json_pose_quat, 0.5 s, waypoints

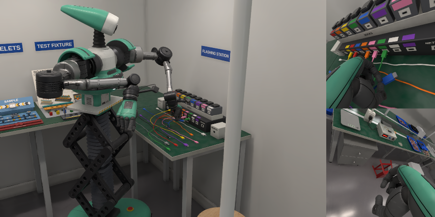R 377 -359 251, 0 0 -100, 26 -97 0, 8, tips 18 30 107, 18 64 108, 6 44 74, -10 40 66, -21 39 60. L 339 334 52, 3 2 -100, 6 -100 -2, 0, tips 18 -40 106, 19 -55 108, 6 -43 71, -10 -40 63, -21 -39 57. Base. Camera 935 -1410 763, -35 88 -32, 93 37 0
{"right": {"position": [0.377, -0.359, 0.251], "rotation": [0.001, 0.991, 0.132, -0.001], "gripper": 0.008, "thumb": [0.018, 0.030, 0.107], "index": [0.018, 0.064, 0.108], "middle": [0.006, 0.044, 0.074], "ring": [-0.010, 0.040, 0.066], "little": [-0.021, 0.039, 0.060]}, "left": {"position": [0.339, 0.334, 0.052], "rotation": [0.009, -0.999, -0.030, -0.015], "gripper": 0.000, "thumb": [0.018, -0.040, 0.106], "index": [0.019, -0.055, 0.108], "middle": [0.006, -0.043, 0.071], "ring": [-0.010, -0.040, 0.063], "little": [-0.021, -0.039, 0.057]}, "base": [0.000, 0.000, 0.000]}

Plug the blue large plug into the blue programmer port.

{"right": {"index": [0.017, 0.063, 0.108]}, "left": {"position": [0.251, 0.413, 0.055], "rotation": [0.013, -0.943, -0.333, -0.022], "thumb": [0.018, -0.043, 0.104], "index": [0.020, -0.051, 0.106], "middle": [0.006, -0.044, 0.071]}}
